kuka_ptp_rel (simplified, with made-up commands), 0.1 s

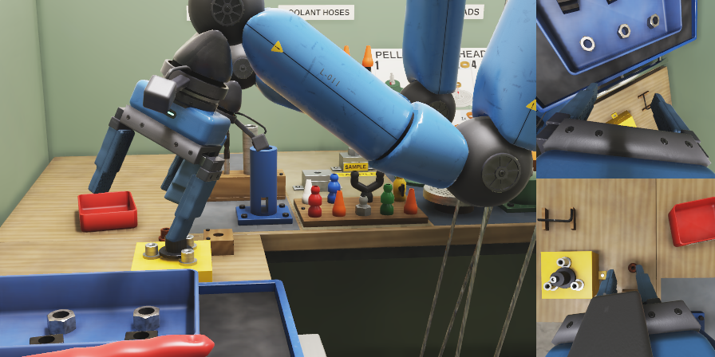R joints 0 -6 117 -1 -82 -4, 497 -222 109, 48 -3 -88, 5 -100 6, 36. L joints -7 12 115 1 -103 -119, 559 156 206, 41 -6 -91, 73 -57 37, 94. Torso joints 777. Base. Camera 576 906 438, -19 -94 -27, -98 20 0

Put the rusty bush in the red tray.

R: PTP_REL {A1 1.02, A2 -0.35, A3 -1.67, A4 0.81, A5 1.88, A6 0.78}
